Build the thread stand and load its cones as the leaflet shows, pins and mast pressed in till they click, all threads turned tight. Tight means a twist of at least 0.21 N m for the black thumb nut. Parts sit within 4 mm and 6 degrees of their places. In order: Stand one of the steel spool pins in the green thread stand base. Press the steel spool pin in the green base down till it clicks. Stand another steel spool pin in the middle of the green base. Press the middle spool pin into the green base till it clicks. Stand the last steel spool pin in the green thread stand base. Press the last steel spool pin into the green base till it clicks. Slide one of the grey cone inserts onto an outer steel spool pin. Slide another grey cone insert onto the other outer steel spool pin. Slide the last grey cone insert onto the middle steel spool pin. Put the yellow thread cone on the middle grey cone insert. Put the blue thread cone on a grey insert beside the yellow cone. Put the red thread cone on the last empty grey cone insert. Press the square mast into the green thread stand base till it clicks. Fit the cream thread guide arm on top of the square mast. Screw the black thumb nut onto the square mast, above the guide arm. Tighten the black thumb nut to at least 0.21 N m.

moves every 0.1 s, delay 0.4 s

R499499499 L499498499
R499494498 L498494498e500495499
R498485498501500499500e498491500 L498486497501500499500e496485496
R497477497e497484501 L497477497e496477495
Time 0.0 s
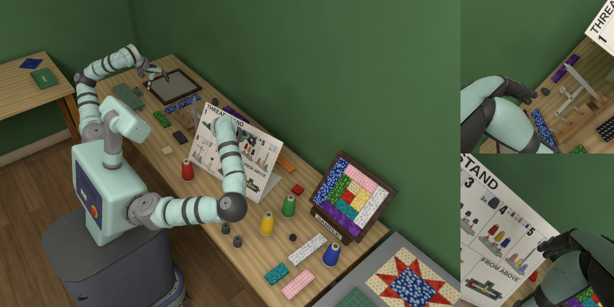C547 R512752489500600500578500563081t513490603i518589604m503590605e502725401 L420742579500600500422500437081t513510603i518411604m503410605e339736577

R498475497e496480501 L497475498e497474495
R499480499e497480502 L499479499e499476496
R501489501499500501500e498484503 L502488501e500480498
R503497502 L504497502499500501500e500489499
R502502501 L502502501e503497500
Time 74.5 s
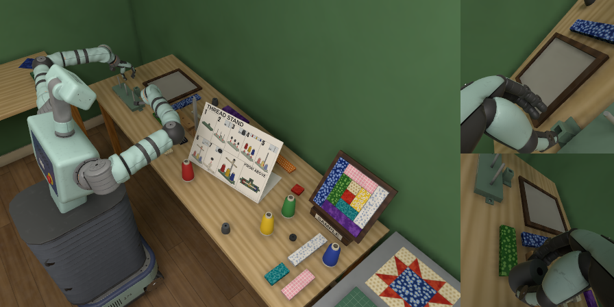C547 R411789588500600499503501600029t513519604i520560605m505560605e444741498 L362788660500600500421500438027t513480605i520441606m505441605e283735604

hold
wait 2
R501498498
hold
R500498498
hold
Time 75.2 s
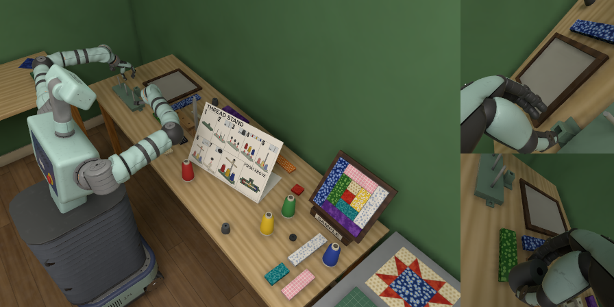C547 R411789589500600500503500600029t513519604i520560605m505560605e443742498 L362788660500600500421500438027t513480605i520441606m505441605e283735604

hold
B500503500
B500512500
B500524500
B501537500
B501547500
B501555500
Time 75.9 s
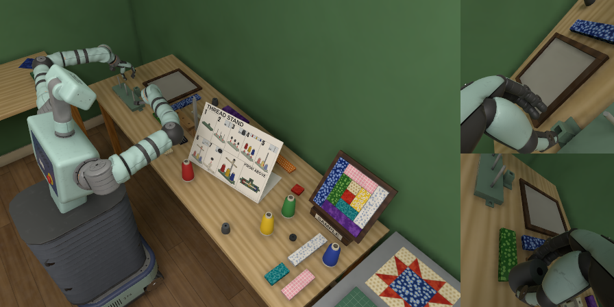C547 R411789589500600500503500600029t513519604i520560605m505560605e443742499 L362788660500600500421500438027t513480605i520441606m505441605e282735604

B501560500
B501563500
B501562500
B501558500
B501551500
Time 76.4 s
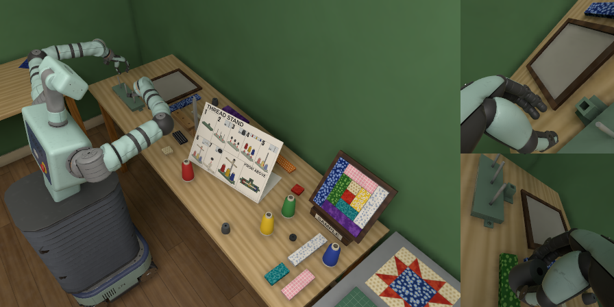C547 R396789608500600500503500600029t513519604i520560605m505560605e426742521 L346788679500600500421500438027t513480605i520441606m505441605e265735626

B501543500
B500532500
B500520500
hold
hold
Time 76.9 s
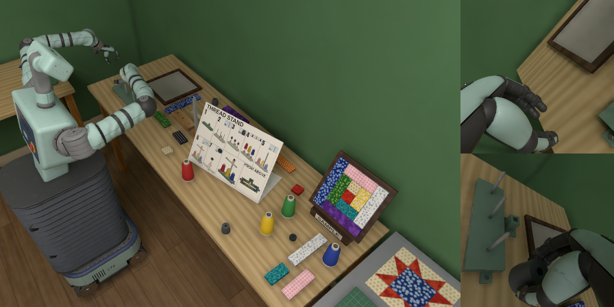C547 R376789634500600499503501600029t513519604i520560605m505560605e408742544 L327789705500600500421500438027t513480605i520441606m505441605e247735650

hold
hold
hold
hold
hold
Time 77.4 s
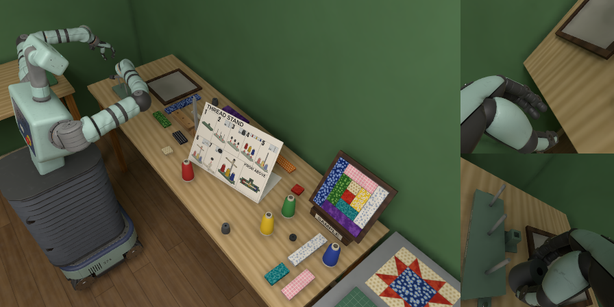C547 R373789638500600500503500600029t513519604i520560605m505560605e405742548 L323788709500600500421500438027t513480605i520441606m505441605e244735654

hold
hold
hold
R495494503501504500500
R491489509501509500500
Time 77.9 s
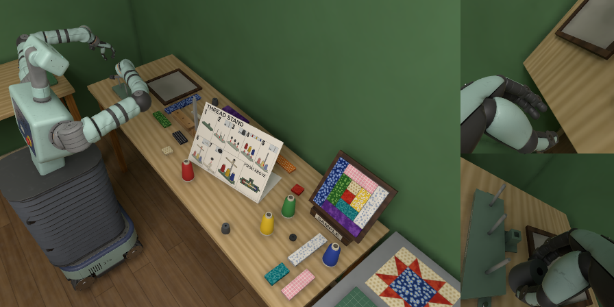C547 R372789639500600500503500600029t513519604i520560605m505560605e405742548 L323788710500600500421500438027t513480605i520441606m505441605e244735654

R488486512501512499500
R487486512501513499500
R490495508501510500500i499490498m500491497
R495504504501506500500
R498505501
